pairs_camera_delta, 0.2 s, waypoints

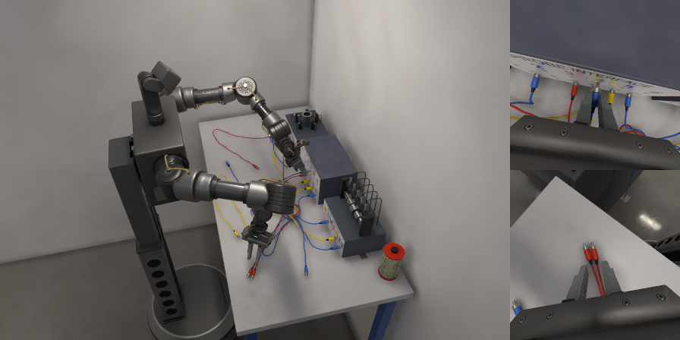R -6 354 1621, -15 94 30, -90 -26 35, 26. L 234 4 1910, 50 57 65, 20 65 -73, 13. Base. Camera 1413, -4 -74 -67

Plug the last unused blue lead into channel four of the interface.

R: position x=-1 y=+0 z=+0 | L: position x=+12 y=-2 z=+2 rotation rx=-0.2 ry=+0.5 rz=-0.5 grip=-13 | base forward=+0 left=+0 turn_left=+0.0
